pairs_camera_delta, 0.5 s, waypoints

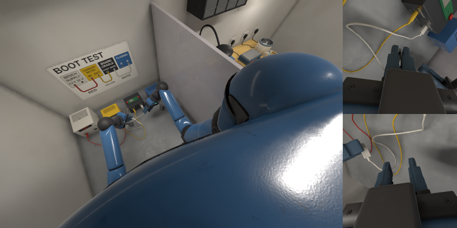R -176 -25 818, -54 60 59, 53 -30 79, 32. L -287 27 791, 18 -11 98, 35 -92 -17, 8. Base. Camera 839, 0 -46 -89

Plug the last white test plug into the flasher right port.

R: position x=-4 y=+8 z=-8 rotation rx=-7.9 ry=-8.8 rz=-0.7 | L: position x=+43 y=-24 z=+37 rotation rx=+7.9 ry=+10.3 rz=+6.0 grip=-8 | base forward=+0 left=+0 turn_left=+0.0
